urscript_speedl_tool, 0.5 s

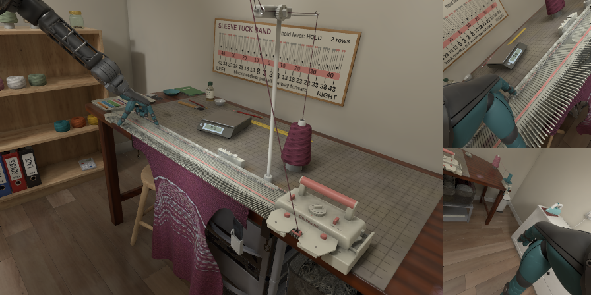R -281 217 -115, 0 100 0, 100 0 -6, 96, tips 15 -12 123, 21 106 124, 4 106 125, -13 107 122. L -287 417 1049, 0 100 0, -92 0 -40, 89, tips 13 31 114, 21 -106 124, 5 -40 64, -10 -38 59. Base. Camera 1224, 2 43 90, 100 -6 0

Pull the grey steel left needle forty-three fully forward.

speedl(in_tool([0.000, 0.000, 0.000, 0.00, 0.00, 0.00]), a=5) # right
rq_move(0) # right
set_thumb([0.000, 0.000, 0.000]) # right
set_index([0.000, 0.000, 0.000]) # right
set_middle([0.000, 0.000, 0.000]) # right
set_ring([0.000, 0.000, 0.000]) # right
speedl(in_tool([0.001, 0.005, 0.017, 0.00, 0.00, 0.00]), a=5) # left
rq_move(20) # left
set_thumb([0.000, 0.000, 0.000]) # left
set_index([0.000, 0.000, 0.000]) # left
set_middle([0.000, 0.000, 0.000]) # left
set_ring([0.000, 0.000, 0.000]) # left
set_base([0.000, 0.000, 0.000])
